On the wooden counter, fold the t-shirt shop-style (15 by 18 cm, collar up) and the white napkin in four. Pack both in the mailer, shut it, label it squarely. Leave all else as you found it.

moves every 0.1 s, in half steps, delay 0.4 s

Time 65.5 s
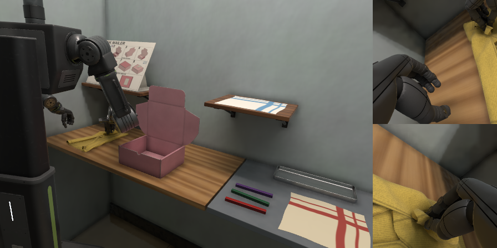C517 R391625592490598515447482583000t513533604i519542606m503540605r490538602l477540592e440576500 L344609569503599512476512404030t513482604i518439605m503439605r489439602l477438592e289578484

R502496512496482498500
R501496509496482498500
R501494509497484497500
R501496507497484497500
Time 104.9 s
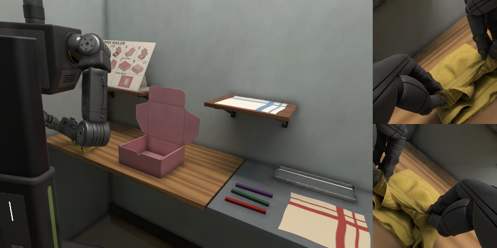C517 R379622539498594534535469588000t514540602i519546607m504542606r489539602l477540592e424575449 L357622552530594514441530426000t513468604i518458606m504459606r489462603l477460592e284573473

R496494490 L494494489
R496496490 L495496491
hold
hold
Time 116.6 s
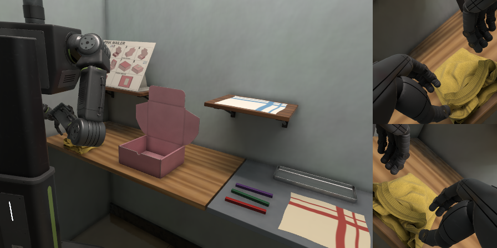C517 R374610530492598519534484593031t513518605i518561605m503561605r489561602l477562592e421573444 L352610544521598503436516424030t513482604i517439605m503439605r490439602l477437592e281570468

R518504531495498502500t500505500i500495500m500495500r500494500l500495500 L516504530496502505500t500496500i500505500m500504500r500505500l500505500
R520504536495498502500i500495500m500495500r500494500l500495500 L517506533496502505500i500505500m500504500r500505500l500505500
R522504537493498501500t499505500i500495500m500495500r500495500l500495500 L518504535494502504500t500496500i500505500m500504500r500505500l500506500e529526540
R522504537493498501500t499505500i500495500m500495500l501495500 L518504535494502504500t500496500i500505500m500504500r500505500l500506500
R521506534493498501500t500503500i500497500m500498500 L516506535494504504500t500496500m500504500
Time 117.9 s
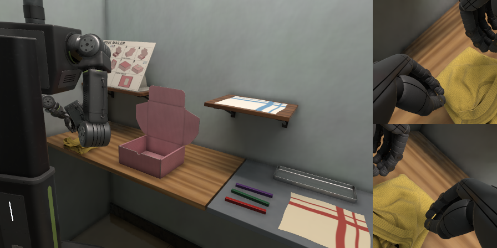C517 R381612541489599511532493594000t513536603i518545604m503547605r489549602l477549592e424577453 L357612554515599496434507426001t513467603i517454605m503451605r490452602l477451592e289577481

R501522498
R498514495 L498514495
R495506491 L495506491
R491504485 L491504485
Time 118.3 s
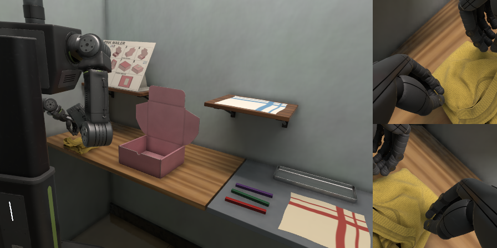C517 R382617542488599508532496595002t513532604i518547606m503547605r489549602l477549592e425578455 L358617555513599494433504426001t513467603i518453605m503453605r490452602l477451592e290578483

R489502480 L489504480
R486502475 L486504477
R484502470 L485504472
R482504469 L482502469
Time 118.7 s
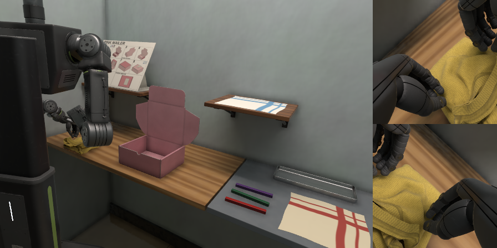C517 R381619541488599508532497595003t513531605i517547605m503548605r489549602l477549592e425577455 L357619555513599493433504426003t513469604i518453605m503452605r490452602l477451592e290578483

R481504466 L481502468
R479504466 L481502466
R479502466 L481502468
R481502466 L481502468
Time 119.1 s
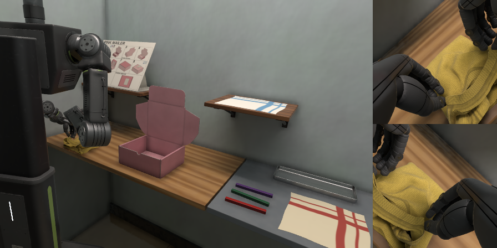C517 R379619538488599508532496595003t513531605i517548605m503548605r489549602l477549592e424577453 L355620551513599494433504426003t513469604i518453605m503452605r490452602l477451592e288576480

R483502467 L482504469
R484502470 L484502472
R487502473 L485502474
R488502478 L488502478
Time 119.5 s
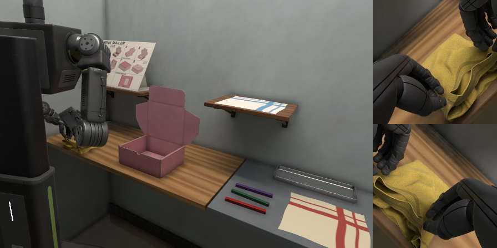C517 R376620532488599508532497595003t513531605i517548605m503548605r489549602l477549592e423575449 L352620546513599494433504426003t513469604i518453605m503452605r490452602l477451592e284574475

R490498481503500499500 L488498482
R492492482 L489492485503500499500
R494482482507500499500 L491482485504500495500
R496474483510502497500e505490483 L490474487507498492500
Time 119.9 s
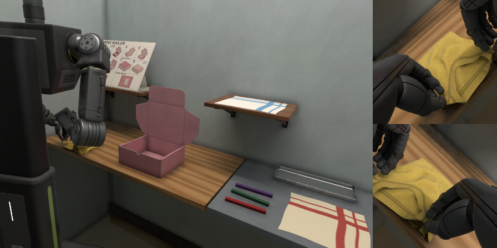C517 R374620528488599508532496595003t513531605i517548605m503548605r489549602l477549592e422574445 L350620542513599494433504426003t513469604i518453605m503452605r490452602l477451592e281571471

R498470484512502496500 L490468487508498490500
R500468485512502496500 L491468490510498491500
R500472489510502496500 L492472493
R499480491 L493480495507498494500
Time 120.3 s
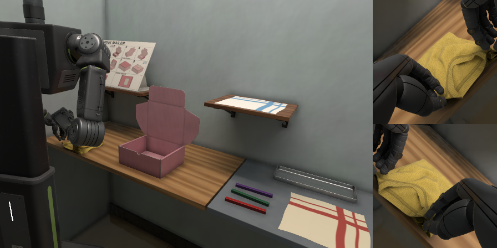C517 R372618525488599510532494595004t513531605i517548605m503548605r489549602l477549592e421572443 L348618539514599495433506426003t513469604i518453605m503452605r490452602l477451592e279569469

R500488496505500498500 L497488497
hold
hold
hold
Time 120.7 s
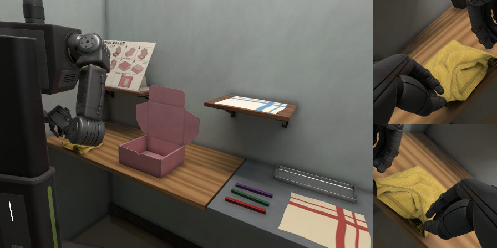C517 R372613523491598516533488594004t513531605i517548605m503548605r489549602l477549592e422570440 L347613538518598500434512425003t513469604i518453605m503452605r490452602l477451592e276566465

R500502500
L500502500
hold
R500494500e500492500 L500494500e503492497
R500478500e500476500 L500478500e503478497
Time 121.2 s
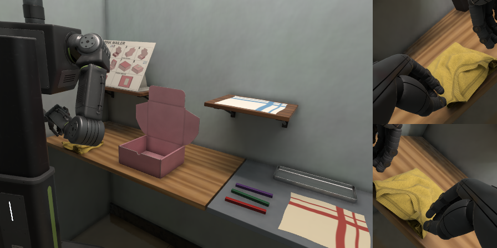C517 R372611523491598518533486594004t513531605i517548605m503548605r489549602l477549592e422570439 L346611538520598501435514425003t513469604i518453605m503452605r490452602l477451592e275565464

R500458500e498460499 L500458500e503460497
R500442500e498448499 L500442500e500448500
R500434500e496442498 L500434500e500444500
R500436500e498442499 L500438500e500442500
R500440500e498442499 L500440500e500442500
R500444500e500442500 L502444501e500442500
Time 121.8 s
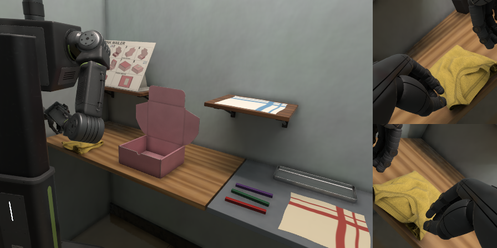C517 R372607523491598518533486594004t513531605i517548605m503548605r489549602l477549592e422567439 L346607538520598501435514425003t513469604i518453605m503452605r490452602l477451592e275562464

R502446501e500442500 L502446501e499442502
R502448501e500442500 L502448501e501442503
R502456501e501444503 L500456500e502442501
R500472500e503458503 L500470500e502456501
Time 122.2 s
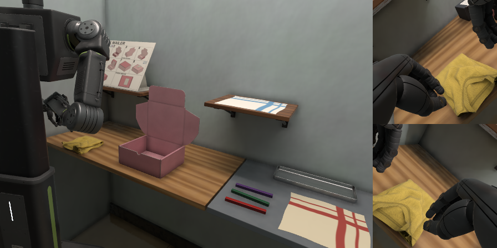C517 R372597523491598518532486594004t513531605i517548605m503548605r489549602l477549592e422559439 L346597538520598501435514425003t513469604i518453605m503452605r490452602l477451592e275553464

L500486500e502474501
hold
hold
hold
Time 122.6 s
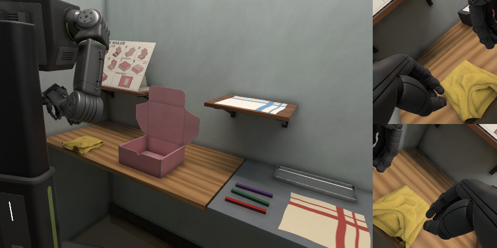C517 R372589523491598518533486594004t513531605i517548605m503548605r489549602l477549592e422550439 L346589538520598501435514425003t513469604i518453605m503452605r490452602l477451592e275544464

hold
B499498499
B496494498
B492488495
B488481493
B485475491
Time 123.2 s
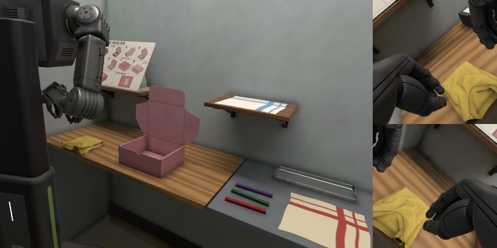C517 R372588523491598518533486594004t513531605i517548605m503548605r489549602l477549592e422546439 L346588538520598501435514425003t513469604i518453605m503452605r490452602l477451592e275541464

B481470489
B478466487
B475461485
B472457484
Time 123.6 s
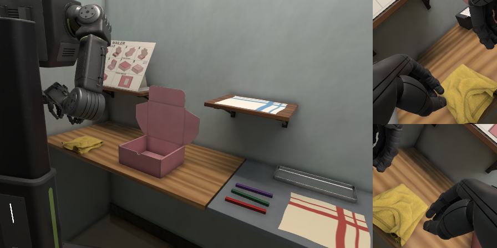C517 R376588520492598518534486593004t513531605i517548605m503548605r489549602l477549592e425546435 L351588535520598501434514426003t513469604i518453605m503452605r490452602l477451592e279541461

B469452482
B466448481
B464445479
B462442478
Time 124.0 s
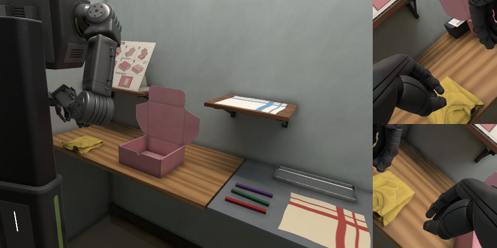C517 R390588508492598518537486592004t513531605i517548605m503548605r489549602l477549592e436546422 L365588524520598500432514428003t513469604i518453605m503452605r490452602l477451592e291541454

B461440477
B460438477
B459437476
B458435475
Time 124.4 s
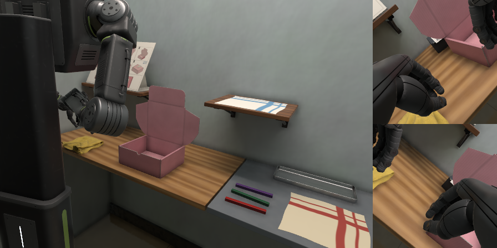C517 R411588490493598518542486590004t513531605i517548605m503548605r489549602l477549592e452546401 L387588508520598499428514432003t513469604i518453605m503452605r490452602l477451592e308541441

B457435475
B457435476
B458436476
B459437476
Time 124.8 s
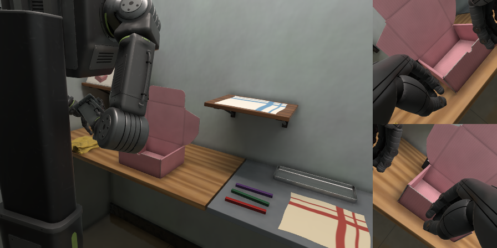C517 R434588467494598519548486587004t513531605i517548605m503548605r489549602l477549592e470546375 L412588486520598498423514437003t513469604i518453605m503452605r490452602l477451592e329541424

B460439477
B461441478
B463443478
B465446479
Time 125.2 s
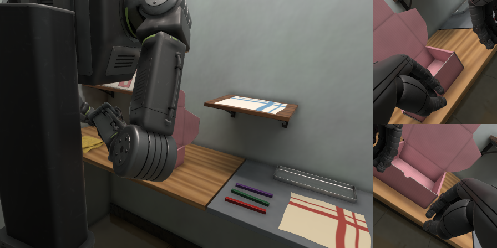C517 R457588440496598519554486583004t513531605i517548605m503548605r489549602l477549592e486546347 L436588460519598496419514443003t513469604i518453605m503452605r490452602l477451592e349541405

B468450481
B470454483
B473458485
B476463486
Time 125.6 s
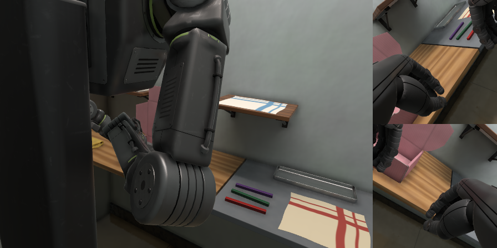C517 R477588414497598520559486580004t513531605i517548605m503548605r489549602l477549592e500546319 L457588436519598495416514448003t513469604i518453605m503452605r490452602l477451592e367541387

B480468488
B483473490
B487479492
B490484494
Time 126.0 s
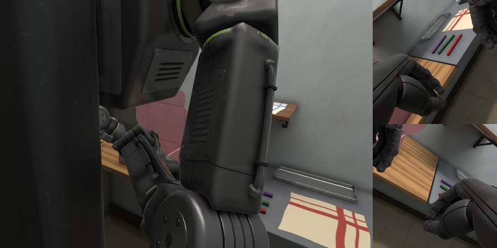C517 R491588393498598520563486576004t513531605i517548605m503548605r489549602l477549592e509546297 L472588416519598494413514452003t513469604i518453605m503452605r490452602l477451592e380541371

B494490496
hold
hold
hold
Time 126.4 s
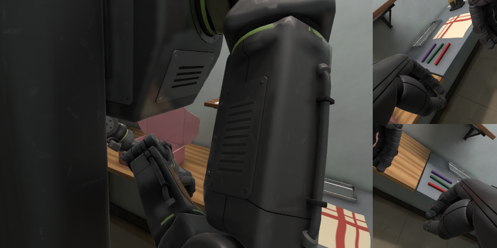C517 R499588380498598520565486574004t513531605i517548605m503548605r489549602l477549592e514546284 L481588403519598494412514455003t513469604i518453605m503452605r490452602l477451592e387541362

hold
hold
hold
R515498511501498498500t500494500i500505500m500505500r500505500l500506500 L508498512501498498500t500506500i500494500m500494500r500494500l500494500
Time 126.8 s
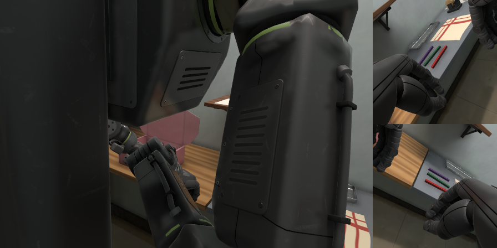C517 R501588377499598520566486574004t513531605i517548605m503548605r489549602l477549592e515546281 L483588401519598494411514456003t513469604i518453605m503452605r490452602l477451592e389541360

R530492523t500489500i500511500m500511500r500508500l500507500 L514492525503496499500t500511500i500488500m500489500r500492500l499490500
R548486537502496494500t500484500i500516500m500514500r500513500l500512500 L525486540503492497500t500516500i500484500m500486500r500488500l499487500
R562480545504494495500m500512500l500511500 L532480550506490496500i500488500m500488500r500490500l500490500
R573474554505492493500r500508500l500510500 L539474559507488494500r500491500l501492500
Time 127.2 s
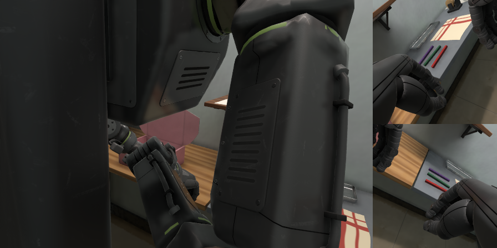C517 R501588377499598520566486574004t513531605i517548605m503548605r489549602l477549592e515546281 L483588401519598494411514456003t513469604i518453605m503452605r490452602l477451592e389541360

R583468562506490492500 L544470568509486495500
R590464569506490492500e562528555 L548466574509486495500
R595462575506490490500e567528562 L552462580509484493500
R599458579506490490500e573526569 L555458583509484493500
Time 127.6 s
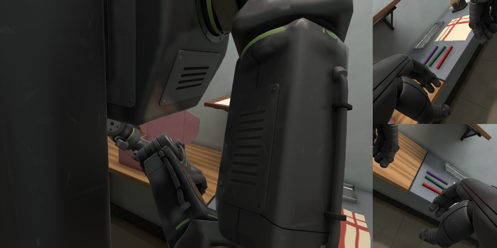C517 R506586382500598520564484575032t513517605i517562605m503561605r489561603l477561592e518548284 L486586406520598496413516453033t513483604i518438605m503438605r490440602l476438592e392544361

R600456582506490490500e576520574 L556456585511482494500
R602452583506490490500 L557452588511482494500
R600450584506488492500 L557452588510482496500
R596450582506490492500 L558450586510484496500e575522570
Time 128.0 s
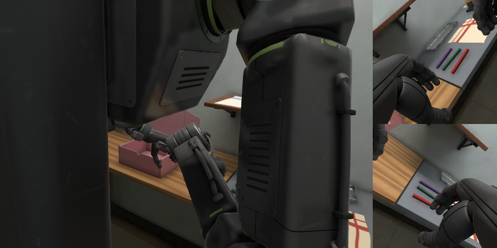C517 R520581392503597523559479578037t513514605i517564605m503564605r489565603l477567592e526553291 L493581417523597501417520448038t513486604i518436605m503435605r490435602l477433592e401550365

R591450583506490492500 L557450584508484497500e568516577
R582450579506490492500 L554450580508486497500e561508583
R575450576503492493500 L550450574508486497500e553502587
R566448570502492494500 L547448569507488499500e554496580
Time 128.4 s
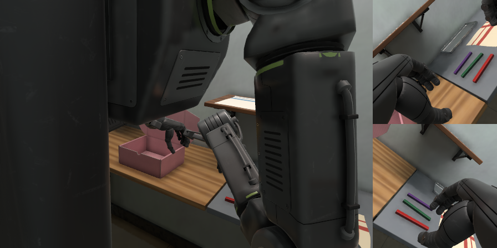C517 R535574405507596526554474580038t513514605i517564605m503564605r489565603l477567592e538555302 L501574430526596509423526442038t513486604i518436605m503435605r490435602l477433592e413555372

R561444568502492494500 L545446564507488499500e549490585
R555438566502492494500 L545440564507488499500e549484587
R554434563502492494500 L544436561506488500500e552480584
R552432562502494494500 L543432559506488500500e550472590
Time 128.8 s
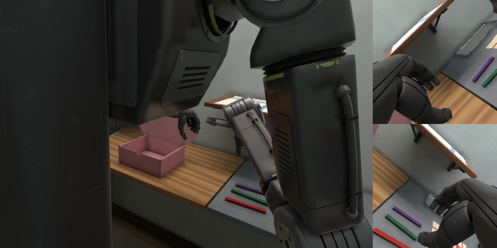C517 R549566417509595529548470583038t513514605i517564605m503564605r489565603l477567592e548555315 L510566443526595515428529437038t513486604i518436605m503435605r490435602l477433592e423557384

R550428562502494494500 L544428557506488500500e553468587
R549430561502494494500 L542428556506488500500
R546430558502494494500 L543430554504490500500e555460577
R542436556502494496500 L541436553504490502500e548456574
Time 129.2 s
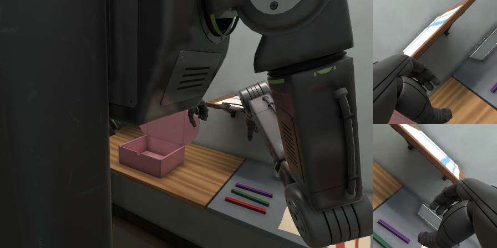C517 R558557428511595530544468584038t513514605i517564605m503564605r489565603l477567592e556552326 L517557454525595519433532433038t513486604i518436605m503435605r490435602l477433592e431556397

R540442555502496496500 L540442551504492502500e544454568
R536454554 L536454549504492502500e535454562
R533464550501498498500 L535464547503494499500e529456557
R532476550498498499500 L533476546500494500500e530458549
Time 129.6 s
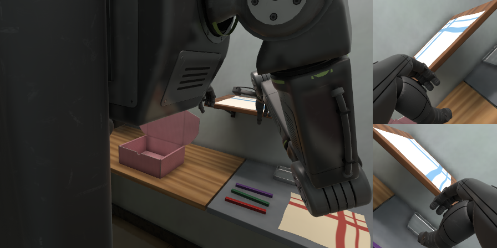C517 R566546438513594531540467585038t513514605i517564605m503564605r489565603l477567592e562548338 L524546463523594524437533430038t513486604i518436605m503435605r490435602l477433592e440551410

R532482550496498500500 L532484548497494503500e535460542
R531488551492500503500 L534488549493496506500e536454543
R530492553490500504500 L534492549491496507500e534446549
R527494550487500505500 L531494545488496508500e528438553
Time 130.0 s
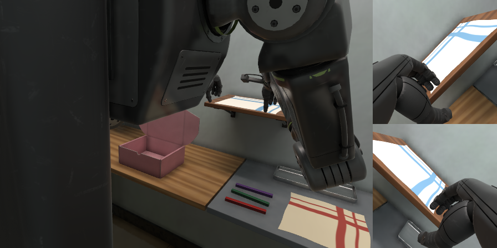C517 R572538446513594531538466586038t513514605i517564605m503564605r489565603l477567592e566542347 L530538471521594526439534428038t513486604i518436605m503435605r490435602l477433592e446543420

R525494545484500507500 L528494544487496510500e524436551
R519494534487500505500 L521494534488498508500e522444541
R514496523490500504500 L514496525491498507500e516456530
R507498514 L507498514e510472519
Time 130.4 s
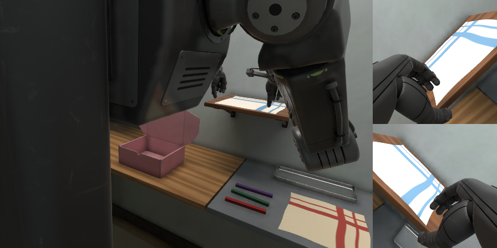C517 R577536454512595528538470588038t513514605i517564605m503564605r489565603l477567592e567537355 L536536478518595524441530425038t513486604i518436605m503435605r490435602l477433592e451537427

hold
L500500500
hold
hold
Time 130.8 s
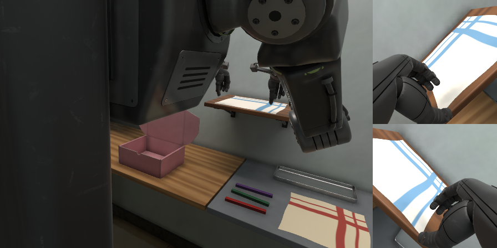C517 R581535460509598520538478590038t513514605i517564605m503564605r489565603l477567592e568531363 L540535485513598518440522423038t513486604i518436605m503435605r490435602l477433592e455528434

hold
hold
R497500497 L497500497
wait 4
R501508507497500501500t500502500i500499500r500496500l500496500 L504506510497500503500t500499500i500501500m500502500r500504500l500503499
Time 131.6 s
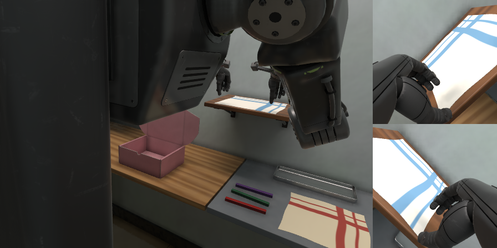C517 R581535461508598519538479590038t513514605i517564605m503564605r489565603l477567592e568530364 L540535485513598517441521422038t513486604i518436605m503435605r490435602l477433592e455526435

R506514518492502503500t501513498i500494499m500497500e508476518 L509514521494500504500t501488498i500506499m500503499l500504499e514476512
R509522530487502505500t500503500i500498500m500498500r500498500l500499500e512462529 L516522535491498507500t500498500i500502500m500502500r500502500l500500499e522460520
R513528538484502507500t500508499i500496500m500497500r500499500l500499500e514450534 L519530542487498510500t500493500i500504500m500502500r500501500l500501500e527448524
R513532536484502507500t499496500i500500501e512450535 L519532544487498510500t501481495i500511498m500507499e530444523
R513532531487502505500t500497500e504458532 L515532538488498508500t500498500i500502500m500501500e527448520
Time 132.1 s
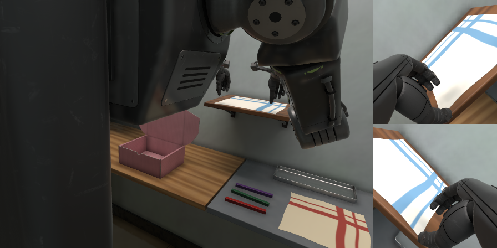C517 R581535461508598519538479590037t513515605i517564605m503564605r489564603l477566592e568530364 L540535486512598516441520422038t513486604i518436605m503435605r490436602l477434592e456526435

R509532521491504505500i500501500e501468524 L508532527491496507500t499507501i500497500e521460513
R505532513494504504500e499478517 L504530517i500494501m500498501e515474511
R503532508495504502500e500484511 L503530510494496504500
R502530505495502502500e501488509 L501530507
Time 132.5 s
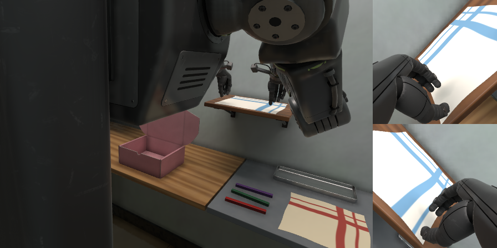C517 R583539467505599512540487591026t513522604i517560605m503561605r489561603l477563592e570524369 L543539491507599510440513421021t513475603i518443605m503440605r490439602l477437591e459519438

R502526505 L501526503
R501520503 L502520501497498501500
L501512498
hold
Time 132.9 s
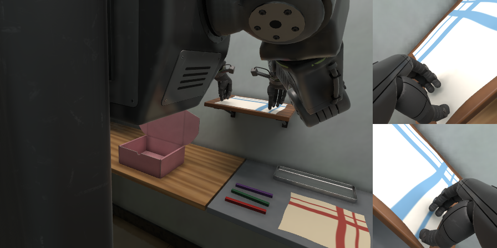C517 R584544470503600507542493591030t513518604i517561605m503561605r489561603l477563592e570519372 L544544495504600506441507419028t512481604i518440605m503439605r490439602l477437591e462514440

Rt500500501 L500508500t501501501
Lt502502501
hold
hold
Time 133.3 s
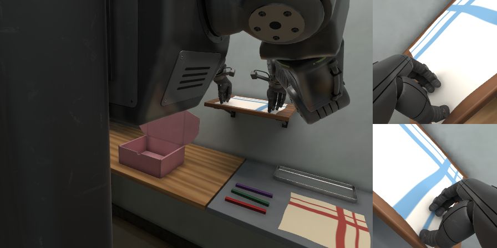C517 R585546470502600505542495590030t513518604i517561605m503561605r489561603l477563592e570518373 L545547495503600504442505419029t512481604i518440605m503439605r490439602l477437591e464514439

Rt501502500i500497500m500498500r500496500l500498500 Lt502498500i500502500m500503500r500503500l500503500
R502508501t501505500i500494500m500495500r500494500l500496500 L501506503t501496500i500504500m500505500r500505500l500506500
R503506503r500494500l500496500 Li500504500m500505500r500505500
Ri500494500m500495500r500494500l500495500e504494502 L502506505t501496500i500504500m500505500r500505500l500505500
R504506506t500505500i500494500m500495500r500494500l500495500 L502504505t501496500i500504500m500505500r500505500l500505500
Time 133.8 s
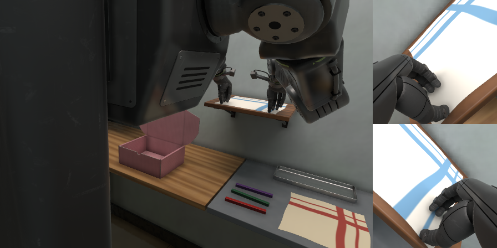C517 R584546470502600505542495591030t512518605i517561605m503561605r489561603l477563592e570518373 L545547495503600504442505418028t511481604i518440605m503440605r490439602l477437591e464513439

R503506503500502500500i500494500m500495500r500494500l500495500e511486500 L502504505t501496500i500504500m500505500r500505500l500505500
R503506503t500505500i500494500m500495500r500494500l500495500 L502504505t501496500i500504500m500506500r500505500l500505500
Rt500505500i500494500m500495500r500494499l500494500 L502504505t500496500i500505500m500506500r500506500l500505500
R503506503t500505500i500494500m500495500r500494499l500494500 L502504505t500496500i500505500m500506500r500506500l500505500
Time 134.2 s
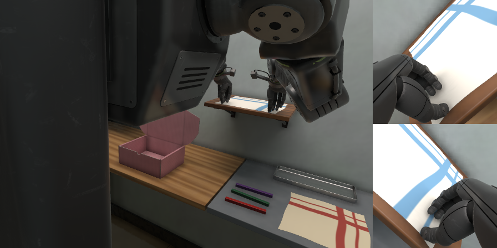C517 R585546471502600505542495591020t513522605i517554606m503555605r489553603l477557592e570518374 L545547496503600504442505418020t512478604i518445605m503446605r490445602l477444592e464513439

R503504503t500505500i500493499m500495500r500494500l500494500 Lt500495500i500505500m500506500r500506500l501505500
R503504503t500506500i500493498m500495500r500495500l500494500 L501504503t500495500i500505500m500506500r500506500l501505500
Rt500507500i500494498m500495500r500496500l500494500 L501504503t500495500i500505500m500506499r500506500l500505500
Rt500507500m500495500l500494500 L501504503t500495500i500505500r500505499l500505500
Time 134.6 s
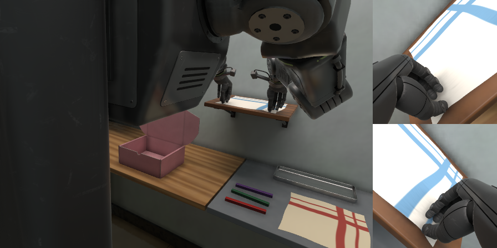C517 R585546471502600505543495590008t512527605i518546606m503549605r489545602l477551592e571516374 L545547497503600504442505418010t512474604i518450605m503453606r490452602l476451592e465512439

R500506500t500504499m500494499 Lt500494500i500505499m500503500l500504500
Rt501514495i499496498m500496498 Lt500495500i500505498
Rt503530486i498487494m501492496 Lt500494500r500501500
Rt506540474i497480489m501489493 Lt500492499
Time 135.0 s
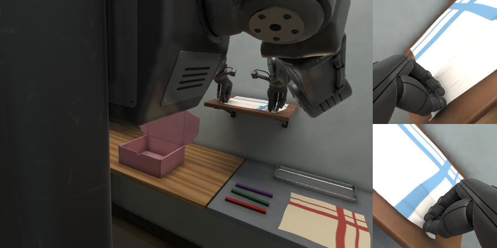C517 R586546472502600505543495590000t512530606i518541605m503544606r489539602l476543592e571515374 L546547497503600504442505418000t512469605i518456606m503460605r489459603l477457592e466512439

Rt508540471i497476486m501489493 Lt502480492i499508497m501505497
Rt508536473 Lt505464481i497518492m502510494
Lt508456469i496525486m502513492
Lt507461471m502512492
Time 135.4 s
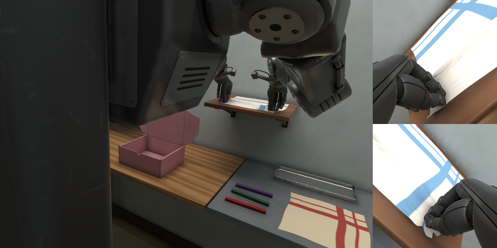C517 R586547472502600505543495590000t511539603i518541605m503540605r489539602l476540592e571515375 L546546498503600504442505418000t512467606i518459605m503461606r489462602l477460592e466512439

Lt508463472
Lt508465473
Lt508466474
hold
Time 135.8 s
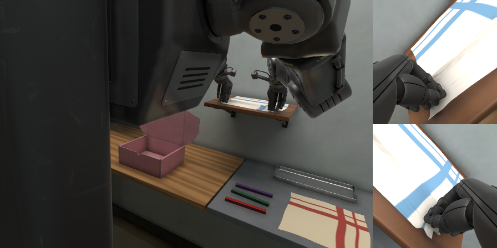C517 R586547472502600505543495590000t512542602i518539604m504540604r489539602l476540592e571515374 L546547498503600504442505418000t512456603i518460605m503463605r489462602l477460592e466512439

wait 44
R499496497 L497496497
R498490495 L496490494
R497480492 L495482491
R493476491 L496476490
R493476491 L495476491
R495480491 L495480491
Lt501509502i499499500m500496500r500496500l500496500
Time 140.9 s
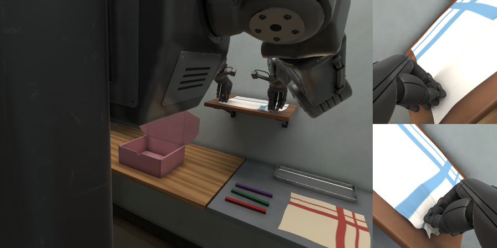C517 R586546472502600505543495590000t512542602i518539604m504540605r489539602l476540592e571515374 L546546497503600504442505418000t512454602i518460605m503463605r489462602l477460592e466512439

Rt502505498i499498499m500499499r500503500l501503500 Lt500509502i500498501
Rt501502499i500499500m499500500l501504500 Lt500508501i501499500m500496500
Rt501510495i500495498m499498499 Lt500499498i500504498m500500499
Rt501508496i500494498m499498500 Lt499500499i500504499m500499500
